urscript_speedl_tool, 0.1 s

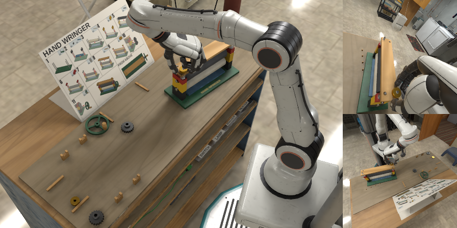R 49 981 998, 1 100 0, 98 -1 19, 35, tips 21 39 177, 33 96 178, 9 94 178, -14 57 93, -30 54 83. Camera 1172, 1 78 63, 100 -1 0

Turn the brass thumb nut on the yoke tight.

speedl(in_tool([0.000, 0.000, 0.000, 0.03, 0.02, -0.34]), a=5)
rq_move(188)
set_thumb([0.000, 0.000, 0.000])
set_index([0.000, 0.000, 0.000])
set_middle([0.000, 0.000, 0.000])
set_ring([0.000, 0.000, 0.000])
set_little([0.000, 0.000, 0.000])
